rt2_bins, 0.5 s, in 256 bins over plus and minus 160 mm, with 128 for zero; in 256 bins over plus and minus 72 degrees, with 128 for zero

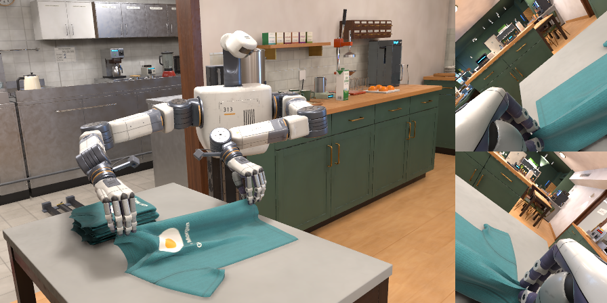R 697 -449 889, 35 14 -93, 86 34 37, 0, tips 16 31 123, 21 47 125, 5 46 126, -12 47 122, -28 49 109. L 569 -100 869, 32 12 -94, -87 -35 -34, 0, tips 16 -33 123, 21 -47 125, 4 -43 123, -12 -46 122, -28 -49 109. Base. Camera 1698 -448 1313, -94 24 -24, 25 97 -4

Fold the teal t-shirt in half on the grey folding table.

0 109 119 110 126 133 129 255 128 128 128 128 128 128 128 128 128 128 128 128 128 128 128 104 118 114 127 131 129 255 128 128 128 128 128 128 128 128 128 128 128 128 128 128 128 128 128 128
